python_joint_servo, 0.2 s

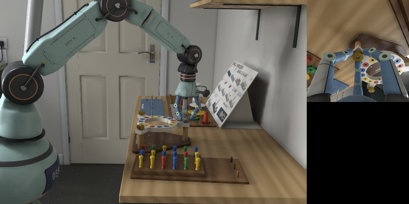R joints -23 36 81 -4 55 -168, 513 229 106, 0 0 -100, -97 -24 0, 28, tips 0 -22 147, 19 11 147, -19 11 147. Torso joints 243. Base. Camera 350 -990 485, 2 97 -25, 100 -2 2
arm.servo_j([-0.409, 0.626, 1.414, -0.078, 0.956, -2.935])
arm.gripper.move(0.028)
arm.move_thumb(0.000, -0.022, 0.147)
arm.move_index(0.019, 0.011, 0.147)
arm.move_middle(-0.019, 0.011, 0.147)
torso.move(0.243)
base.move(0.000, 0.000, 0.000)

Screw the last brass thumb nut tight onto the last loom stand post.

arm.gripper.move(0.010)
arm.move_thumb(0.000, -0.016, 0.147)
arm.move_index(0.014, 0.009, 0.147)
arm.move_middle(-0.014, 0.008, 0.147)
